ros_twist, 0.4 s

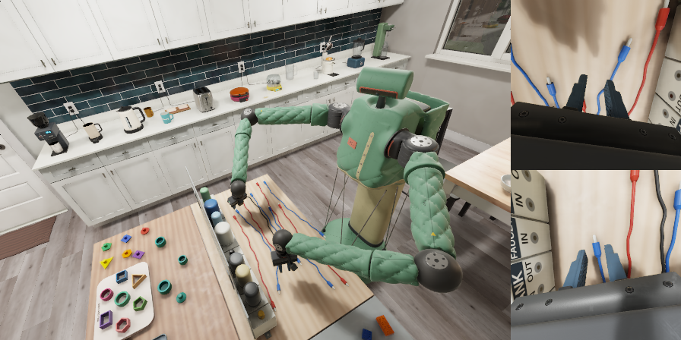R 796 -290 65, 6 -33 -94, -98 -18 0, 28. L 770 210 77, 2 6 -100, 95 -30 0, 28. Base. Camera 1054 684 1120, -31 -72 -62, -88 47 -10

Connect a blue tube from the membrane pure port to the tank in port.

right_twist: {linear: {x: 0.000, y: 0.000, z: 0.000}, angular: {x: 0.00, y: 0.00, z: 0.00}}
right_gripper: {position: 0.028}
left_twist: {linear: {x: 0.052, y: 0.046, z: 0.014}, angular: {x: 0.43, y: -0.16, z: -0.23}}
left_gripper: {position: 0.028}
cmd_vel: {linear: {x: 0.000, y: 0.000}, angular: {z: 0.000}}
